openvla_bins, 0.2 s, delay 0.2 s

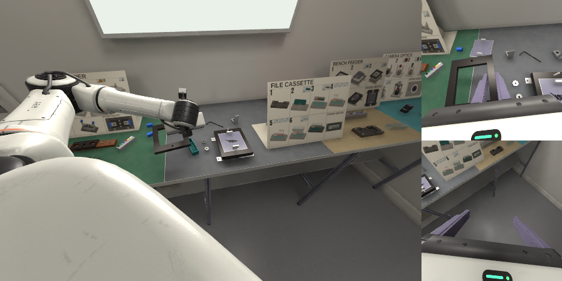R 416 182 83, 29 25 92, 80 46 -38, 128. L -118 -45 612, -21 8 97, 95 -23 22, 20. Base. Head 36 45. Camera 511, 0 -71 -71

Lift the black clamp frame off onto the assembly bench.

128 128 128 128 128 128 255 115 147 146 127 127 127 1 128 128 128 128 128
